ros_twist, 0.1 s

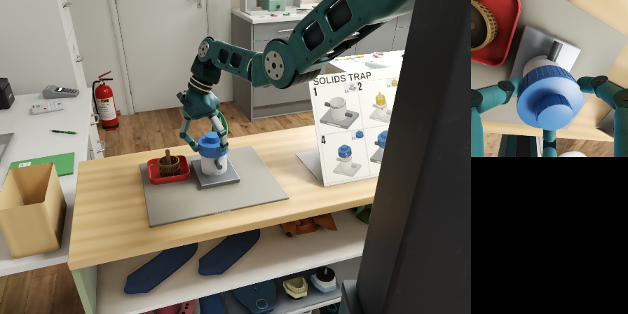R 483 339 971, 4 -22 -98, 19 -96 22, 76, tips 0 -46 152, 41 23 152, -40 23 152. Camera -411 241 1442, 86 3 -50, 3 -100 -2

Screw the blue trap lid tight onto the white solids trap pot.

twist: {linear: {x: -0.001, y: 0.001, z: 0.000}, angular: {x: 0.00, y: 0.00, z: 0.00}}
gripper: {position: 0.072}
thumb: {thumb_x: 0.000, thumb_y: -0.071, thumb_z: 0.010}
index: {index_x: 0.091, index_y: 0.050, index_z: 0.010}
middle: {middle_x: -0.081, middle_y: 0.040, middle_z: 0.010}
